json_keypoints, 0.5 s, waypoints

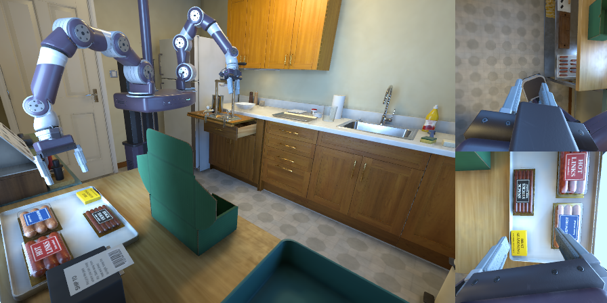R 156 -628 131, 33 0 -95, -11 -99 -4, 94. L 380 192 358, 26 -31 -91, -48 -86 16, 38. Base. Camera 896 -1006 469, -39 86 -34, 91 42 4
{"right": {"points": [116.6, -628.5, 244.6, 162.1, -571.8, 133.5, 149.3, -685.0, 128.9]}, "left": {"points": [349.3, 229.9, 467.2, 366.1, 167.1, 362.3, 394.0, 217.1, 352.9]}, "base": [0.0, 0.0, 0.000]}

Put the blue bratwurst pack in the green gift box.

{"right": {"points": [83.0, -704.9, 200.0, 139.4, -662.3, 87.5, 104.4, -770.8, 86.6]}, "left": {"points": [352.5, 231.0, 456.7, 358.1, 186.0, 341.9, 412.0, 205.3, 351.7]}, "base": [-0.2, -0.2, 0.001]}
